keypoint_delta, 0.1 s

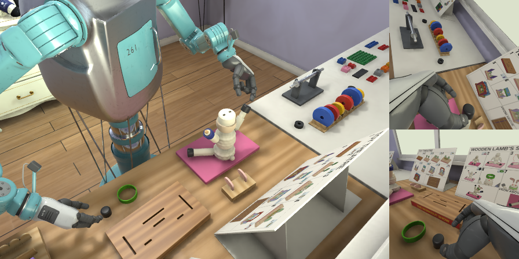R -294 663 384, 39 78 49, 79 -1 -61, 28, tips 15 17 124, 15 76 125, 6 43 74. L 156 524 722, 0 45 -90, -78 -56 -28, 27, tips 15 -18 124, 15 -76 125, 7 -43 74. Base. Camera 1460, -1 68 73, 100 2 0

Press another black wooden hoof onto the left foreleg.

R499501499501500499494501504t500500500m500500500 L500500500504502501497497499t500500500i500500500m500500500 B500500500
